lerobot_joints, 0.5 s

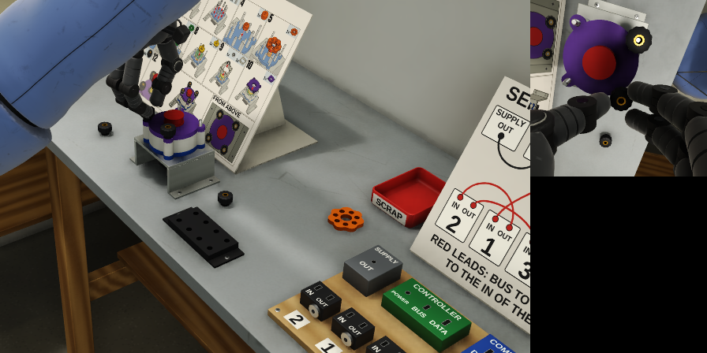R joints 128 19 -114 122 -62 24 6, 593 12 136, 0 1 -100, -100 -9 0, 15, tips 0 -20 177, 15 18 178, -15 18 178. Torso joints 547. Camera -159 -977 832, 60 57 -56, 71 -70 5
{"j1.pos": 128.1, "j2.pos": 19.1, "j3.pos": -114.4, "j4.pos": 122.0, "j5.pos": -61.7, "j6.pos": 24.3, "j7.pos": 6.4, "grip.pos": 10, "thumb_x.pos": 0.0, "thumb_y.pos": -19.6, "thumb_z.pos": 176.8, "index_x.pos": 15.2, "index_y.pos": 18.0, "index_z.pos": 177.6, "middle_x.pos": -15.2, "middle_y.pos": 17.9, "middle_z.pos": 177.5, "t1.pos": 546.5}

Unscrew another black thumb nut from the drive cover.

{"j1.pos": 125.4, "j2.pos": 20.5, "j3.pos": -110.9, "j4.pos": 122.1, "j5.pos": -65.6, "j6.pos": 23.3, "j7.pos": 60.1, "grip.pos": 10, "thumb_x.pos": 0.0, "thumb_y.pos": -19.6, "thumb_z.pos": 176.9, "index_x.pos": 15.2, "index_y.pos": 18.1, "index_z.pos": 177.5, "middle_x.pos": -15.2, "middle_y.pos": 17.3, "middle_z.pos": 177.5, "t1.pos": 546.3}
